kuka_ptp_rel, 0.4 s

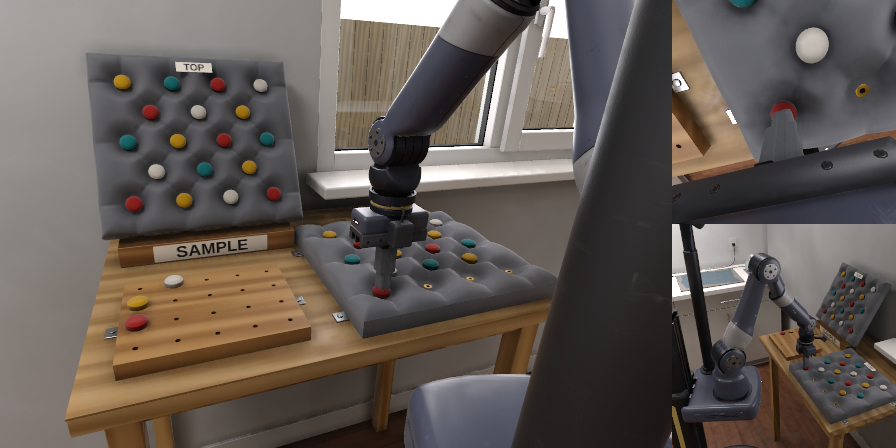R joints -28 33 106 1 40 6, 386 177 34, 0 1 -100, 37 -93 -1, 0. Torso joints 542. Base. Camera -195 273 359, 93 -2 -37, -1 -100 5

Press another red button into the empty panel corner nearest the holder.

PTP_REL {A1 0.01, A2 1.23, A3 0.17, A4 0.01, A5 -1.38, A6 -0.03}
GRIP(0.4)
